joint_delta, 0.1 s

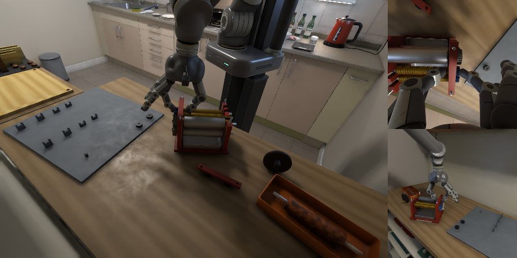R joints -76 32 -54 114 16 55 24, 484 244 142, 6 -3 -100, 83 -55 7, 30, tips 0 -28 175, 30 112 167, 0 25 178, -30 113 166. Torso joints 792. Base. Camera 745 682 480, -45 -62 -65, -84 54 7

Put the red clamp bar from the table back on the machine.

R499498498499497502501501t500499501i500511491m500501500r500511491 B500500500
